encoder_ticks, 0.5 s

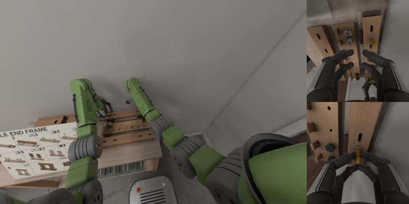R joints -23 39 20 47 118 136 138, 620 -15 939, 5 -17 -98, 98 19 1, 4, tips 18 -10 146, 18 11 146, -18 5 145, -18 -4 145. L joints 9 12 60 44 118 165 -86, 566 226 997, -2 -21 -98, 99 -13 0, 19, tips 19 18 146, 18 -18 146, -18 -18 146, -18 18 146. Torso joints 740. Base. Camera 110 -12 1584, 65 -12 -75, -17 -98 0
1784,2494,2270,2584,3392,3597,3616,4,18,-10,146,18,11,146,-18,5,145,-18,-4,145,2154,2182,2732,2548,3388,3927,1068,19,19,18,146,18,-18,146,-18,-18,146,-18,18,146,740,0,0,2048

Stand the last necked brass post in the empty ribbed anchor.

1784,2515,2251,2571,3380,3611,3689,0,19,14,132,18,-24,123,-18,-26,123,-18,28,123,2154,2183,2731,2547,3389,3927,1068,19,19,18,146,18,-18,146,-18,-18,146,-18,18,146,740,0,0,2048
